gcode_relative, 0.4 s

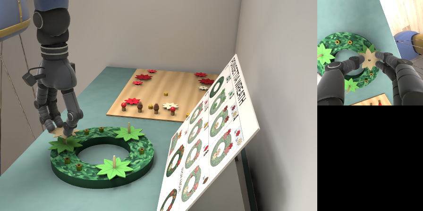R 495 -440 87, -1 0 -100, -84 55 0, 28, tips 0 -27 176, 15 22 177, -15 27 178. Base. Camera 798 -1172 476, -7 92 -40, 99 10 3

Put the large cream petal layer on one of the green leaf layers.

G91 G1 X0.7 Y0.1 Z-9.2 A0.0 B0.0 C0.0 S13.5
